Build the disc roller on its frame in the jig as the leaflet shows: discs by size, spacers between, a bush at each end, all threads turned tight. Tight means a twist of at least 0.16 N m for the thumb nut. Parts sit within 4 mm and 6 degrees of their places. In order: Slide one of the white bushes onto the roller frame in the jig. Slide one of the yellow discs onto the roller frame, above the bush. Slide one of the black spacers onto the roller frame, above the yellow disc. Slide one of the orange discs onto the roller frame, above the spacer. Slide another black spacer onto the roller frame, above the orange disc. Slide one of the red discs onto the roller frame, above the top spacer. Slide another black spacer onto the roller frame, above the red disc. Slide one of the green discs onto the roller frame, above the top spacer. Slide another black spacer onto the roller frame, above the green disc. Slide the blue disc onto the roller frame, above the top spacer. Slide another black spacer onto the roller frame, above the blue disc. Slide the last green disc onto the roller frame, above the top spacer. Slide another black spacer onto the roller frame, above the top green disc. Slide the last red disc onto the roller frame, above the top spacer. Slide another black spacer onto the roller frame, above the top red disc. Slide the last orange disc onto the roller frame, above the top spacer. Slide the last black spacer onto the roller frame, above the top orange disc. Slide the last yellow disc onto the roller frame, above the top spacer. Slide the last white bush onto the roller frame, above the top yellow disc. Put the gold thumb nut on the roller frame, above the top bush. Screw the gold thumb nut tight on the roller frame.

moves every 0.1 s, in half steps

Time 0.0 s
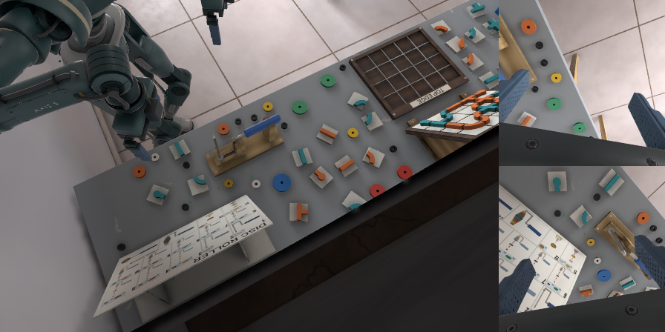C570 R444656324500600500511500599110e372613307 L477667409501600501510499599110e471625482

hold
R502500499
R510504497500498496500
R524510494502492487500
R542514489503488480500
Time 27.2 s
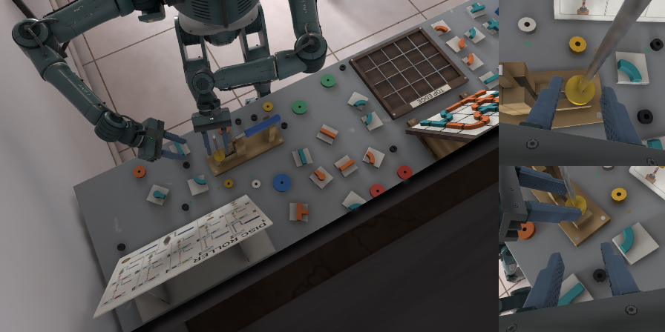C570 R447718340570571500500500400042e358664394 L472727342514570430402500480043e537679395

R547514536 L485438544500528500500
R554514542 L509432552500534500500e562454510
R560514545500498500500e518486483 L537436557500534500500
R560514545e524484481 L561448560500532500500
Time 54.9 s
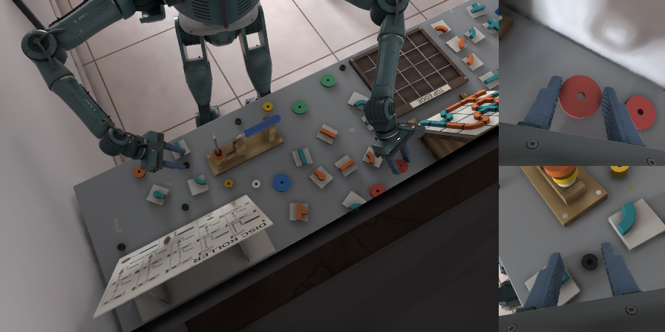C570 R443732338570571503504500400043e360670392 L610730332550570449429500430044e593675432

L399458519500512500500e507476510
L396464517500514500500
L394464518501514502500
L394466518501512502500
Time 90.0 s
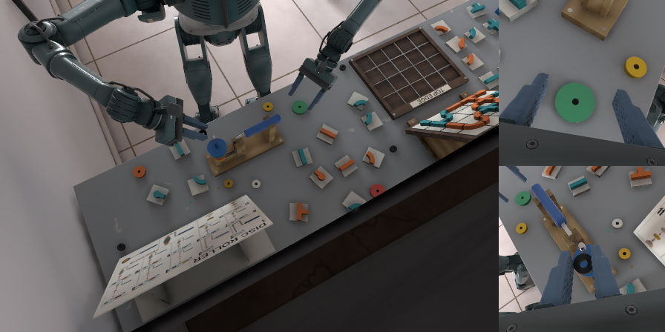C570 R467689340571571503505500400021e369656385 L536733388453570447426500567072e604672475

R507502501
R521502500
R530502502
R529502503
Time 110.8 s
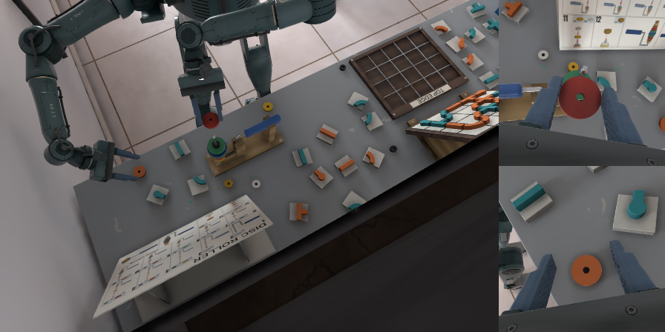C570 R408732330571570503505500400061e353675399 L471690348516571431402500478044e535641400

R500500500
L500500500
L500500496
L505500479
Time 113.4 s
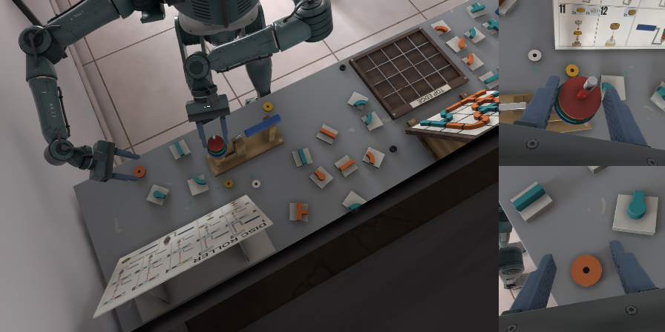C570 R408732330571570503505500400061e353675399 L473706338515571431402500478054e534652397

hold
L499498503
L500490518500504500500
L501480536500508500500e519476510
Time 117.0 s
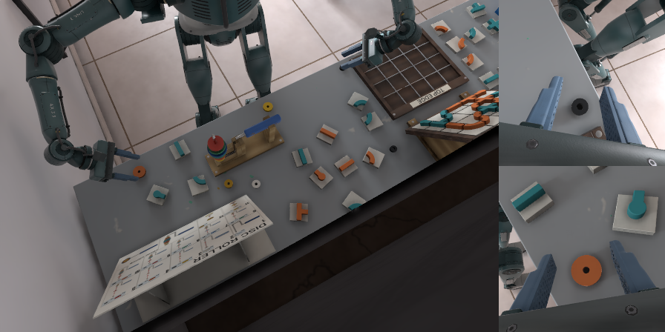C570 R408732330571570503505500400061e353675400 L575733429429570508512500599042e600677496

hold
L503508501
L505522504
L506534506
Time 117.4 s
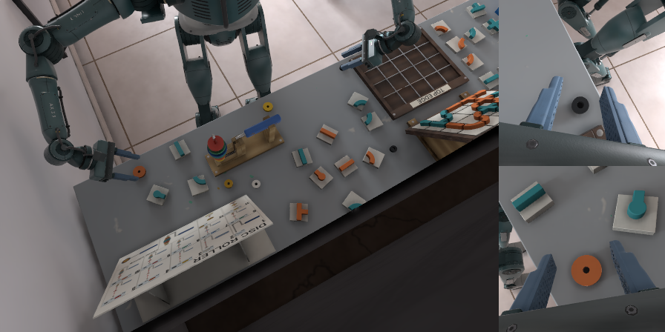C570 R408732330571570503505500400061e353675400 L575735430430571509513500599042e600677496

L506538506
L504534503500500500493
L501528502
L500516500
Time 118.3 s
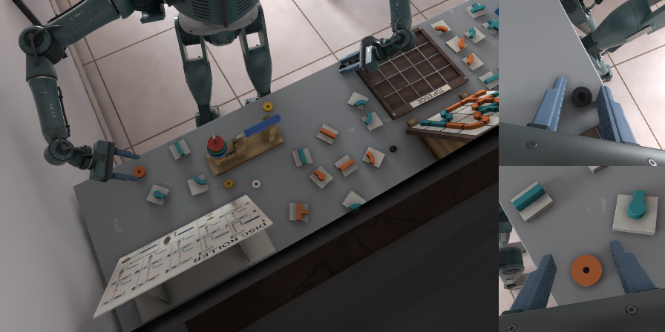C570 R408732330571570503505500400061e353675399 L576743430430570509513500599033e601676494

hold
hold
hold
hold
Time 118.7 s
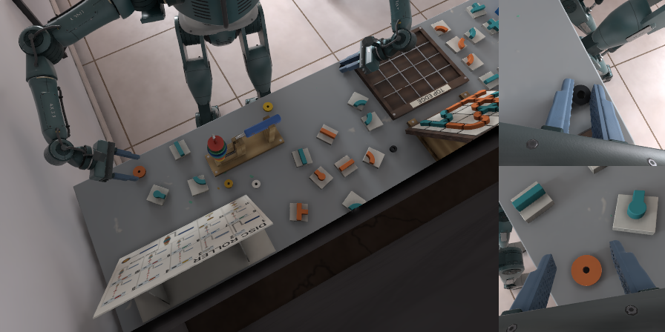C570 R408732330571570503505500400061e353675399 L576743430430570509513500599019e601676494

L497490499500498500500
L493470495500494500500
L481450481500486500500
L461444460500474500500
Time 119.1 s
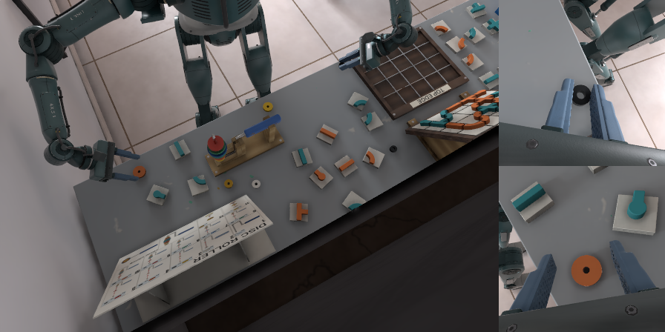C570 R408732330571570503505500400061e353675399 L573736428429571504506500600019e600677496

L442446442500466500500
L432452432500462500500
L428458429500462500500
L427462430499460503500
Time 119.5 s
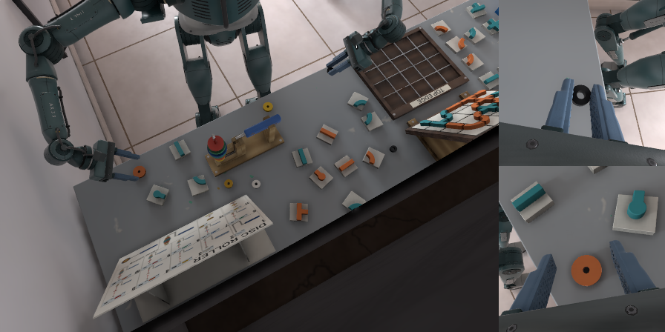C570 R408732330571570503505500400061e353675400 L559726414431571486479500598019e600677496

L425464431499460503500
L423466432498460501500
L422468430498460501500
L423468432500460500500
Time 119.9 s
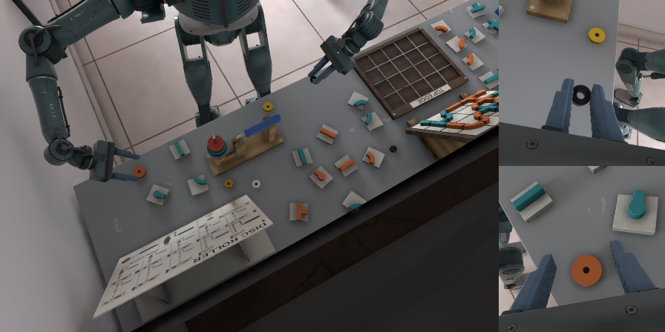C570 R408732330571570503505500400061e353675399 L543719400438571466452500588019e602674490

L425468436500462500500
L424470438498462501500
L424470438498462501500e506464404
L425470440500462500500
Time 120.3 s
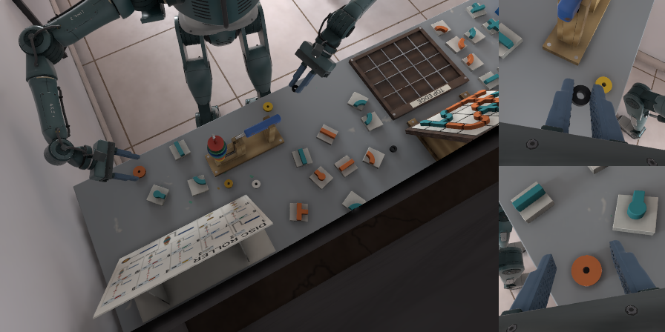C570 R408732330571570503505500400061e353675399 L528713387450571451430500572019e604669473

L426468442500462500500
L427470444498462501500
L425470445498462501500
L424470443500460500500e441452359
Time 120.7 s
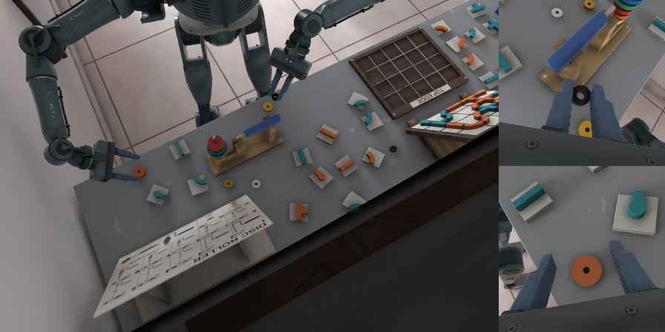C570 R408732330571570503505500400061e353675399 L512707375465571439414500550019e599659446

L426468442501460502500e422452365
L424468443499460503500e408456374
L425470445498460501500e397460387
L427472444500460500500e388464401
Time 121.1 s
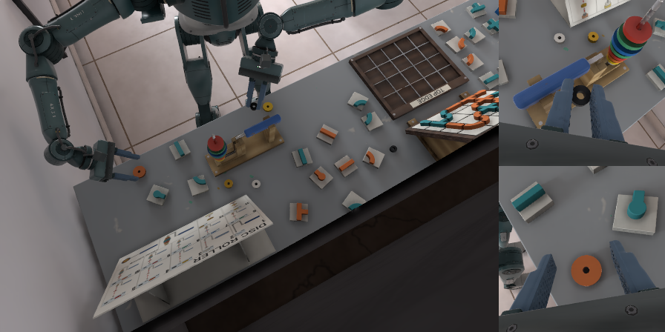C570 R408732330571570503505500400061e353675400 L497700363483571431403500524019e581650420

L425470445500460500500e380466414
L425470445500462500500e377470430
L426472446500462500500
L428472445500464500500
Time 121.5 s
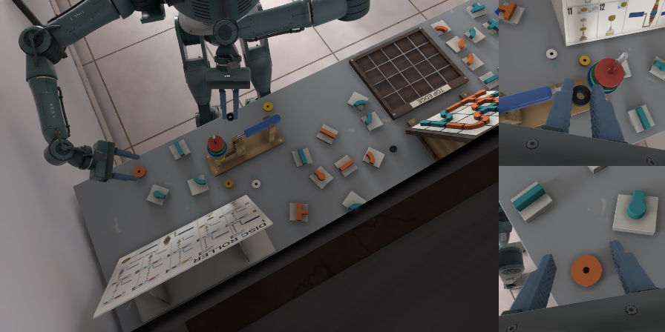C570 R408732330571570503505500400061e353675400 L481694352503571430400500495019e555644405

L434474453500468500500
L445478461500472500500
L464486474498480501500
L484494488
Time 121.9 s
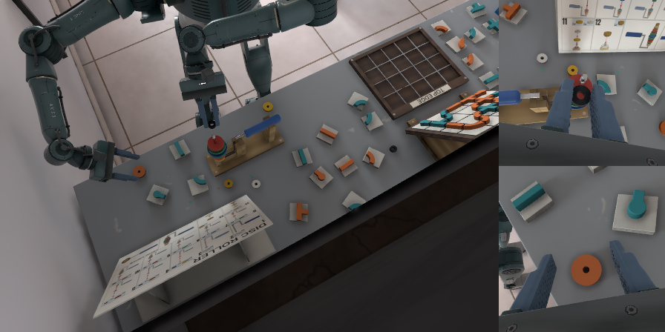C570 R408732330571570503505500400061e353675400 L471690345516571431403500478019e536643400

L498498496
hold
hold
L502500487
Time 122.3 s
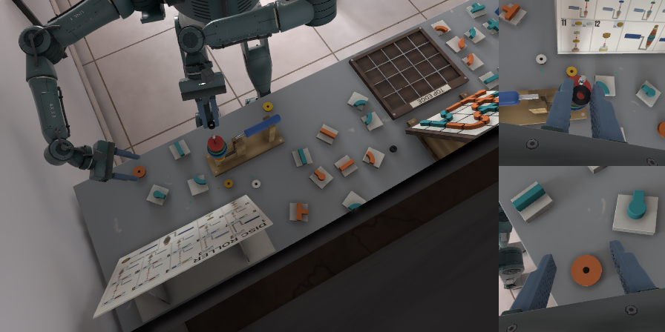C570 R408732330571570503505500400061e353675400 L471690344515571431402500478019e535643400

L505500475
L506502472
L504504478
L503504485
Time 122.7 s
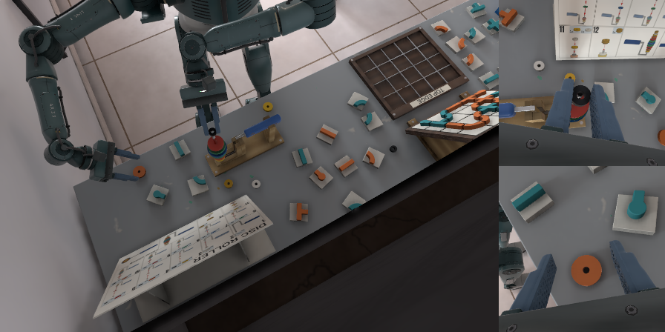C570 R408732330571570503505500400061e353675400 L472690339515571431402500478019e535644399

L502504492
L501512497
L500518500
L500516500
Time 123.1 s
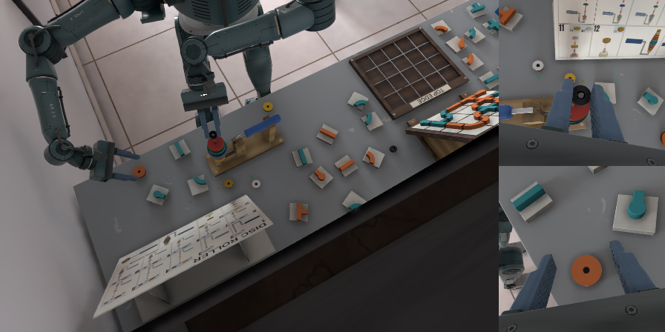C570 R408732330571570503505500400061e353675400 L472693338515571431402500478019e535645399

L500506500
hold
hold
R500510500 L500514500
R498520501 L500530500
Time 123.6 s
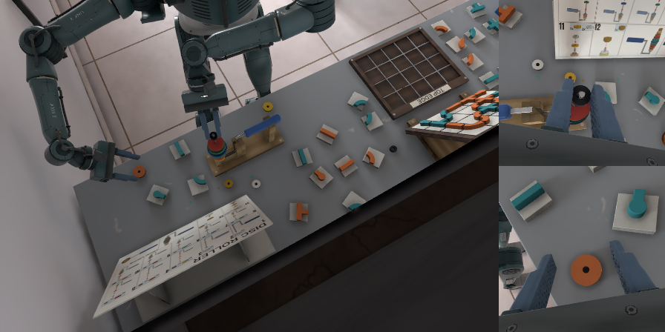C570 R408733330571570503504500400061e353675399 L473695338515571431402500478019e535646399

R499528503 L498542501
R499528503 L498542501
R499526503 L499536503
R500524500500500500493 L500526500
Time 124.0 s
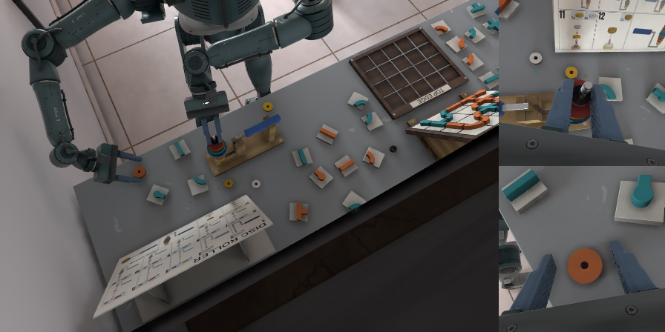C570 R408739331571570503505500400061e354677399 L472703339515570431402500478019e534650397

R500518500 L500514500
R500512500
hold
R500502500
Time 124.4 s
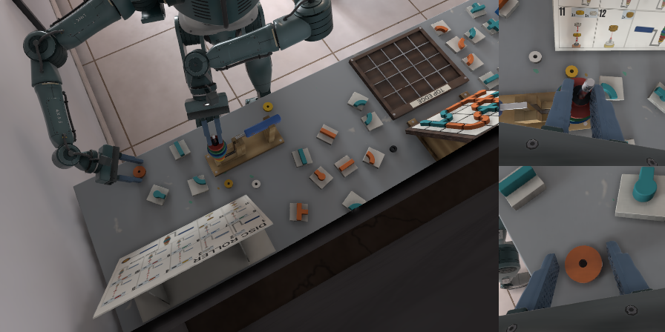C570 R408741331571570503504500400054e354678398 L472704339515570431402500478019e534651397

R500502500498500501475 L500500500500500500512
hold
hold
hold
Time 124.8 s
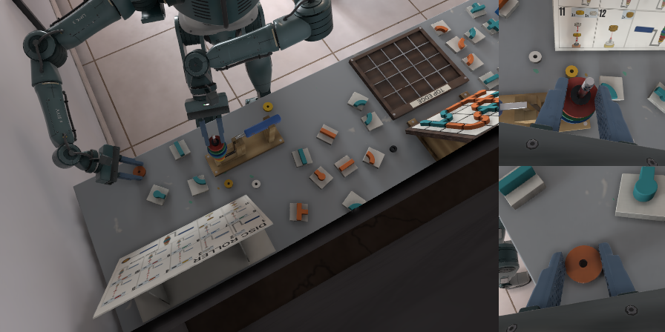C570 R408741331571571503505500400038e354678399 L472704339515570431402500478031e534651397

R500496500 L502498504
R500486500 L500486518e501480506
R504472500 L504476537500498500500e507472510
R515460503 L531476549
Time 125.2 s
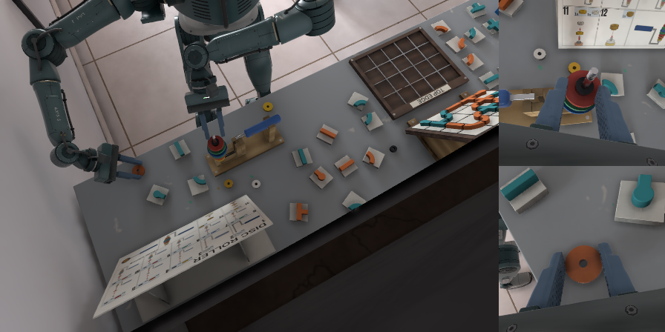C570 R408738331571571503504500400038e354677399 L473701344516570431403500478031e535648398

R528454506 L567484553502496499511
R540452506e497478499 L596496544502494499500
R548452506 L605508532500494500500
R554454508 L611518522500494500500
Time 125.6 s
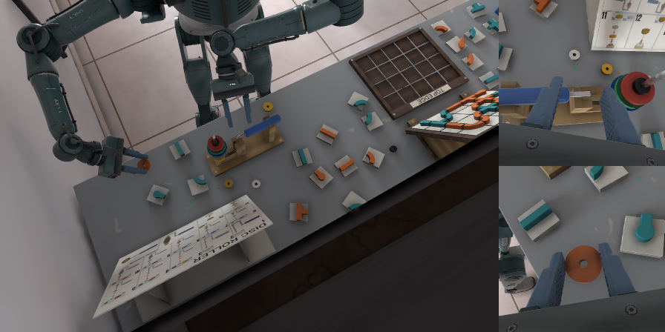C570 R417728332571571503504500400038e353673400 L493701352518570431403500474042e552645403

R555454509 L610520516500494500500e591506540
R556454511 L612524511502494499500e588508546
R558456510 L612526506500494500500
R557456508 L612528502500494500500
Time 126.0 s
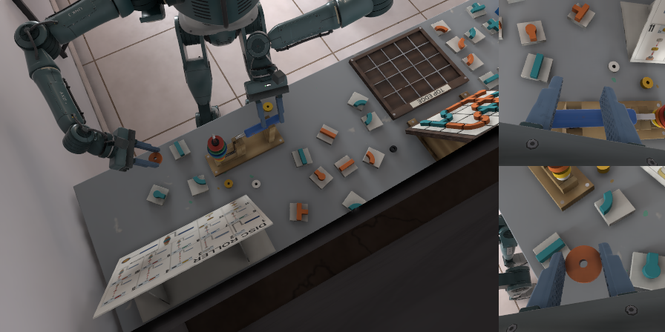C570 R429718334571571503505500400038e354670398 L516706354520570432404499471042e571648412

R557454508 L610528498500492500500
R555454509 L609530496502492499500e565522558
R555456509 L609532496502494499500e561520563
R555454509 L608530495499494498500e557524565
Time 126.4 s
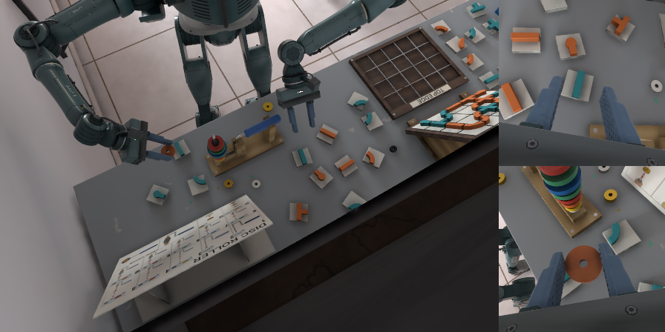C570 R440709336571571503505500400038e356667395 L539713353524571434406500466042e586653425

R555454509 L610532494499494498500e550528564
R555456509 L609532492500494500500e542524562
R557454508 L609532492500494500500
R557454508 L608532495500494500500
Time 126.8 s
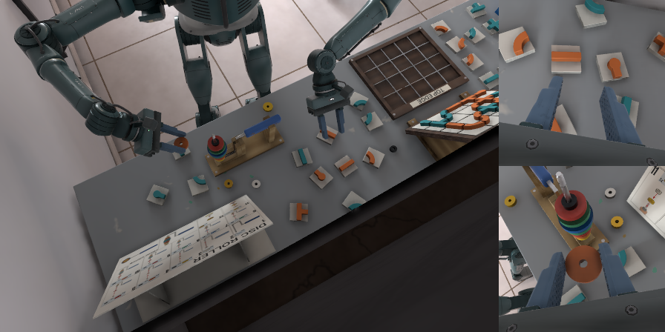C570 R452699338571571503505500400038e361663391 L562719352527571435407500462042e595658438

R555458509 L609532496500494500500
R549462508 L609530496500494500500e523520551
R544466506 L610530498500494500500e516514543
R535472506 L610530498499494498500e513516536
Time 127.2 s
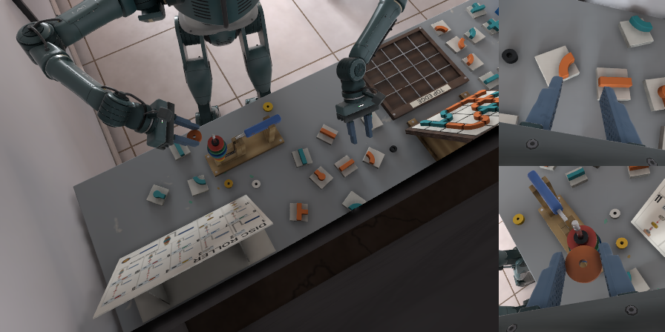C570 R462692340571571503505500400038e366659387 L585726351529571436409500458042e600663448

R528478506 L608530499499494498500e511516533
R515488503 L604528499498494501500e507514521
L601528498498494501500e505508518
L586524500500496500500e503510510
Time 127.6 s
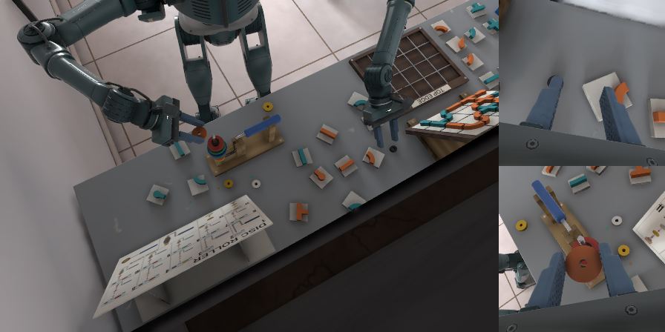C570 R465690340571571503505500400038e368658386 L606732351532571437411500455042e602666453

L566518497500496500500e502516504
L536508499e502516504
hold
hold
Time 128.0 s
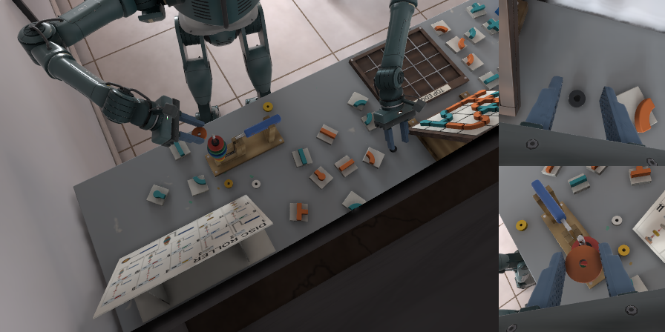C570 R465689340571571503505500400038e368658386 L613734351532571437411499454042e602668454

hold
R519500501
R538500503
R542502503
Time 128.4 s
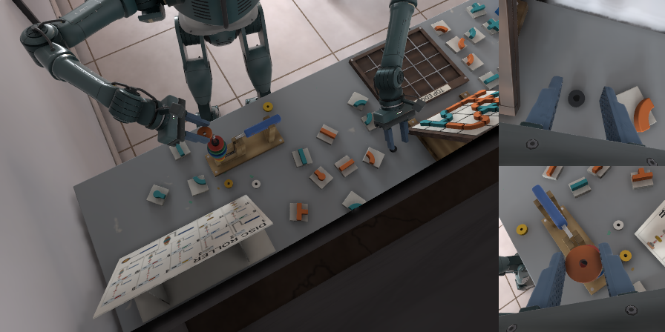C570 R469689341571571504505500400038e370658384 L613734351533571437412500453042e602668454

R535502502
R522504502e514490492 L500500500
R512506501
R504514500
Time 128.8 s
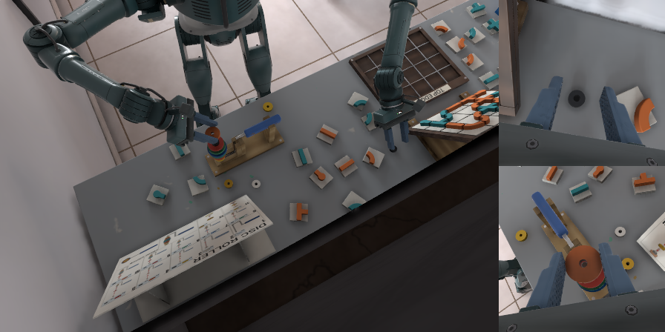C570 R474690341571571503505500400038e373656382 L613734351533571437412500453042e602668454

R500520500
R498516501
hold
hold
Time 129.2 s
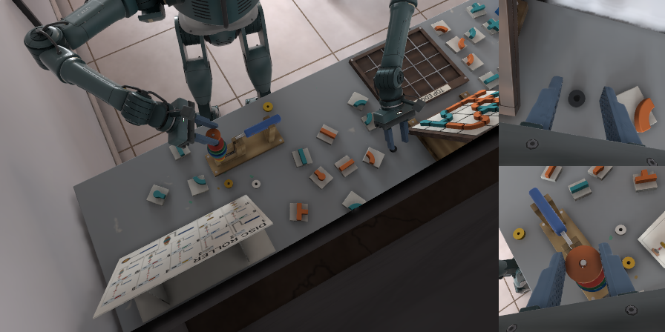C570 R473693341571571503505500400038e373657382 L613734351533571437412500453042e602668454

hold
R500512500 L501508497
R500524500 L502518495
R500534500 L502526495
R500542500 L501530497
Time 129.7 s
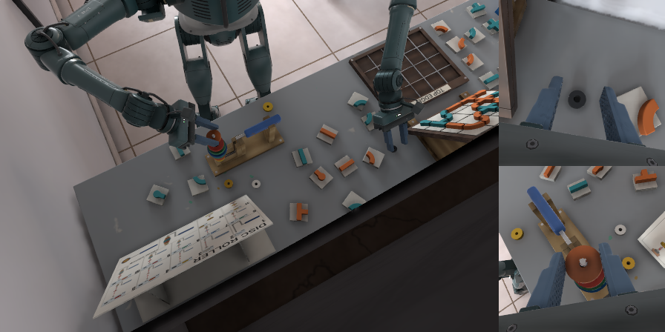C570 R473695341572570503505499400038e373659382 L613737350533571437412499453042e602669453

R500548500 L501528497
R500522500 L501522497500500500493
R499508503 L500514500
L500512500
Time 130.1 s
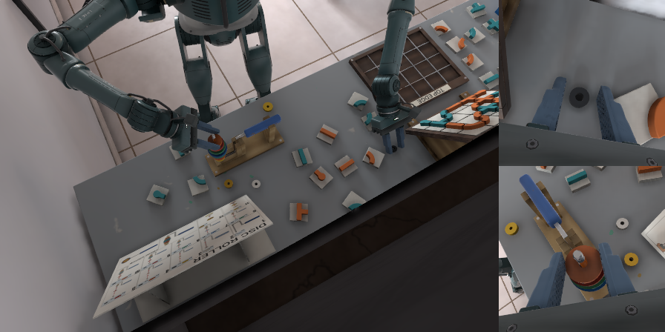C570 R473702341571571503505500400038e373661382 L613742349533571437411500453035e602671451

hold
L500502500
R500500500500500500511 L500502500500500500475
hold
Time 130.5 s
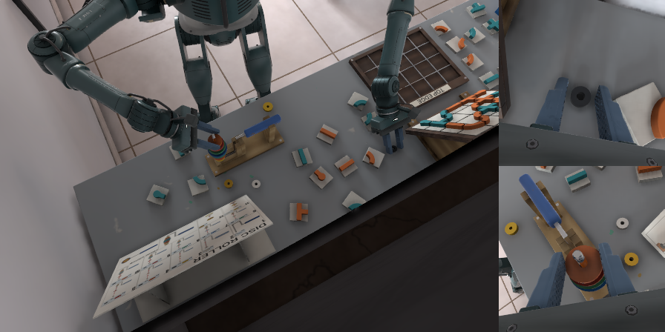C570 R473702341571571503505500400041e373661382 L613742350533571437412500453027e602671451

hold
hold
R499498498 L498498501
R488488499 L493478499
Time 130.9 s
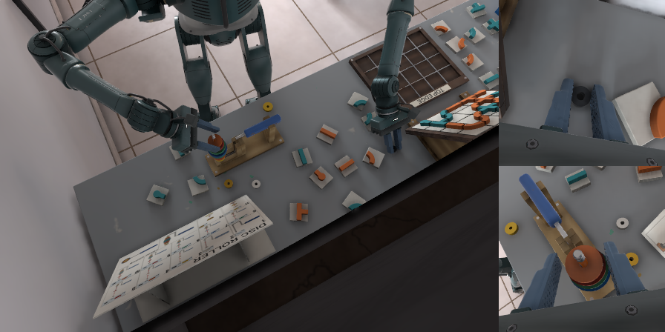C570 R473702341571571503505500400049e373661382 L613742349533571437412500453020e602671451

R481474499500498500500 L481454499500502500500
R497454499500492500500 L451440501500504500500
R527444495500484500500 L424440502500506500500e500480504
R560456484500482500500 L405448501500506500500e498478496
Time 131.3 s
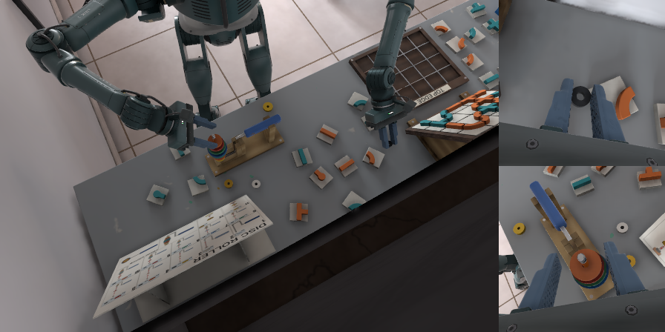C570 R473694340570571507510500401049e375659381 L604732350531571436410500456020e602668453

R579480469500482500505 L398454500500506500500e494480485
R586502461500482500500e605502455 L394460500502506499500e491484475
R584510458500484500500 L394462500502506499500e488480465
R581510457500486500500 L391464499500506500500
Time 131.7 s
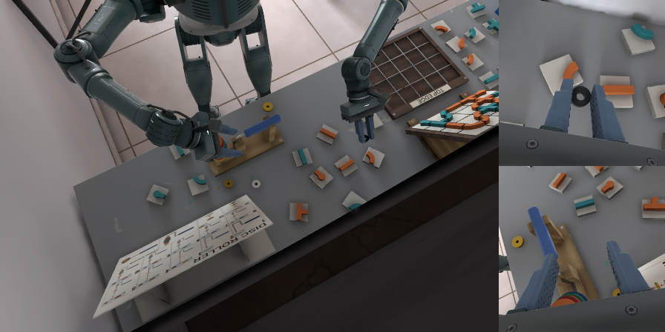C570 R490692333569571517523500403054e395658372 L582722350529571435409500459020e601664449

R576510460500486500500 L391466499500506500500
R562508467500490500500 L393466498501506502500
R546506476499492498500 L393464498500506500500e472474443
R525504487 L391464499500506500500e465468439
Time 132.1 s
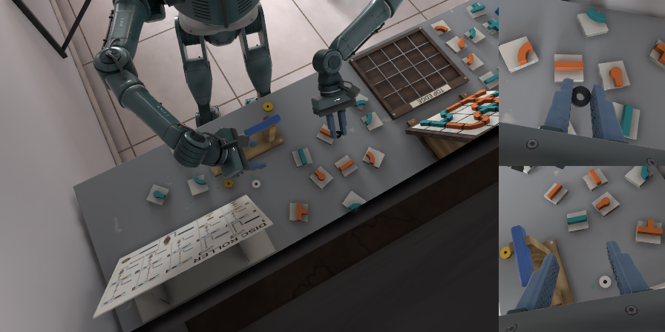C570 R503693326567571523532501405054e417661369 L559715350526571434407500463020e596660438

L391464499500506500500e460470437
R499500498 L394466500e452470435
L392464501500506500500
L392464501500506500500
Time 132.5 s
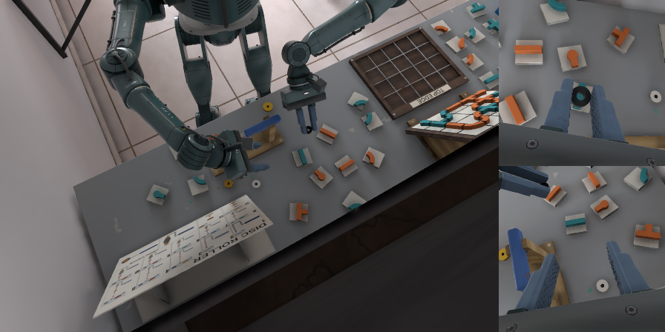C570 R505693325567570523532500405054e419662369 L536707350524570433406500467020e586653424

L394466500501506502500
L393464498501506502500e429470443
L393464498500506500500e423466448
L391464499500506500500
